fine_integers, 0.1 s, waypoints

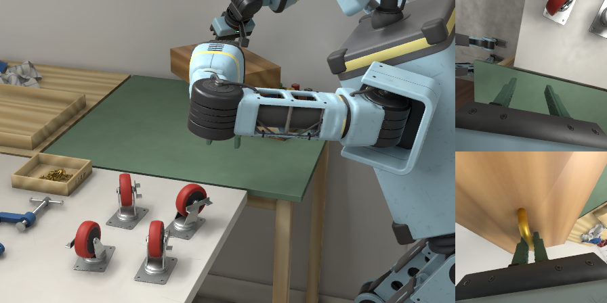R 613 -288 1055, 46 -34 -82, 61 80 1, 12. L 434 146 987, 0 0 -100, 99 11 0, 58. Base. Camera -161 1634 1748, 33 -84 -44, -93 -37 1
61291,-28843,105496,8172,24140,-2473,1170,43382,14587,98720,20951,23381,20,5754,0,0,0

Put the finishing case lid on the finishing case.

58326,-28715,105530,10115,23553,-3113,0,43454,14633,98743,21000,23259,144,5754,0,0,-2
